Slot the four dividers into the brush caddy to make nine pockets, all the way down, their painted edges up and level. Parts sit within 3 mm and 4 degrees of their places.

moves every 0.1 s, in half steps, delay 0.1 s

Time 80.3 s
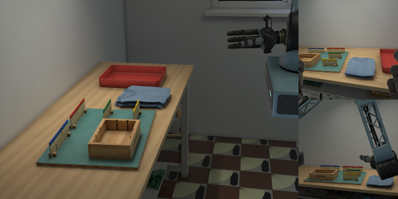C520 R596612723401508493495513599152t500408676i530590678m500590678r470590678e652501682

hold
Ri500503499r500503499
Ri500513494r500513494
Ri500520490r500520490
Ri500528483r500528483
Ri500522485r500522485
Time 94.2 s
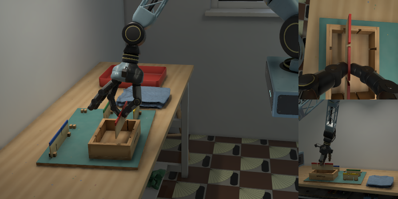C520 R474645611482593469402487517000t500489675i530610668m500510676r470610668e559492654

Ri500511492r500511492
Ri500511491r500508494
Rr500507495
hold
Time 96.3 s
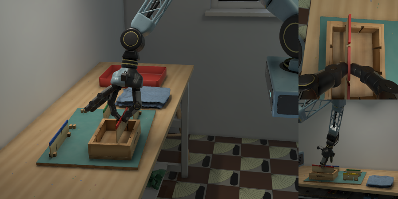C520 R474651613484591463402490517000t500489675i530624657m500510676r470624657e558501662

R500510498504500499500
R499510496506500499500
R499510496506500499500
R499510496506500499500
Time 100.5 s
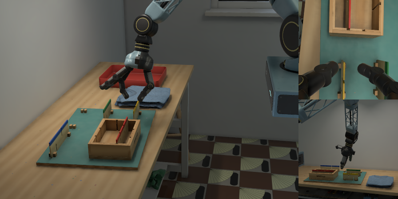C520 R484649663479594472403484517033t500470676i530623658m500527678r470622659e581503678

R504520516e504520516
R501508506e501506504
Re498498498
hold
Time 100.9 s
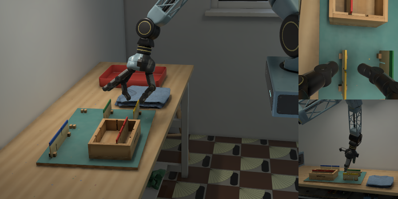C520 R484652666479594472403483517033t500470676i530623658m500527678r470622659e581506680

R500504500t500502500m500499501r500503497
R500520502t500506500m500496501
R500538502500498502500m500496500
R500548502t500506500m500494500r500503497
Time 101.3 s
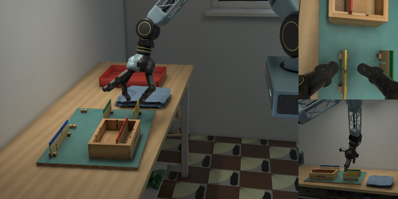C520 R484654666479594472403483517029t500473676i530623658m500525678r470622660e580509681

R501548504t500506500m500494500
R500538502t500505500m500495500
R500528500t500505500m500494500
R500514500t500505500m500494500
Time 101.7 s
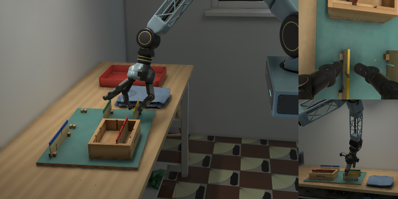C520 R484664667479593472403483516016t500480676i530623658m500519678r470621661e577514683

Rt500505500m500495500
Rt500505500m500494500
Rt500505500m500494500
Rt500505500m500494500
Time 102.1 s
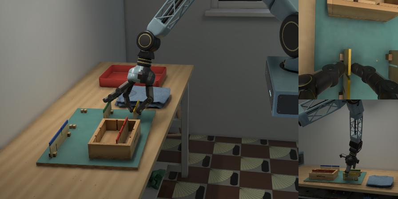C520 R484665667479594472403483516004t500485676i530623658m500513678r470621661e577515683

Rt500505500m500495500
Rt500507497i500499500m500489495r500503498
Rt500513493i500496503m500478488r500499501
Rt500519490i500493506m500469482r500495504
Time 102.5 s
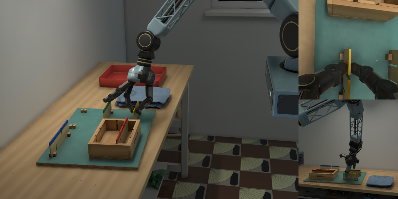C520 R484665667479594472403483516000t500487677i530623659m500511679r470621660e577515683

Ri500493505m500471483r500492506
Rt500519490i500495504m500470483r500492506
Ri500495503r500492506
R500496500t500519491i500494504r500492505
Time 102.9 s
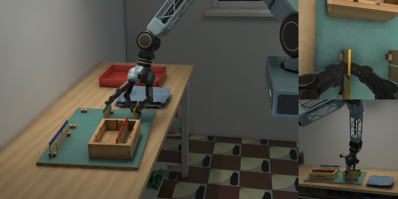C520 R484665667479594472403483516000t500488675i530612667m500509678r470614666e577515683

R500472500r500492505
R499442496500502500500i500494504
R496412484500510500500r500493504
R491400467500520498500
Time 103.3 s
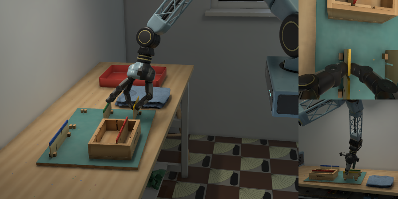C520 R484657666478594472403482517000t500488675i530605672m500509678r470605671e580507679

R480412442500538498500
R472436419500554498500r500497501
R470464413500558498500e454424400
R470484417500554498500i500501499r500497501e449446408
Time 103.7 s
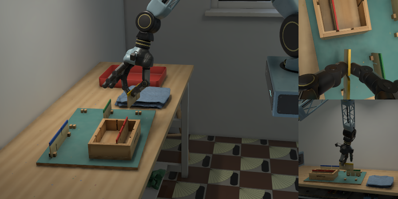C520 R479640654472594480413483546000t500488675i530603673m500509678r470599675e575488661

R474496429500548500500r500496501e450462416
R477498439500540500500e452468420
R482498444500536500500i500498501r500498501e455472422
R483500448500534498500e454474418
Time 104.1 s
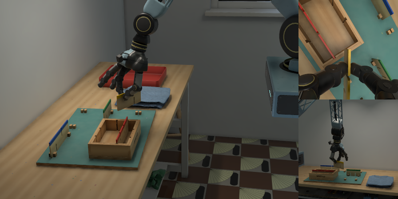C520 R474639640467594490432484572000t500488675i530604672m500509678r470595676e565481644

R481500452500532500500i500496502e454478416
R483500454500530500500e458482415
R486500458502528500500e462484415
R486500460502526498500i500497501e464488414
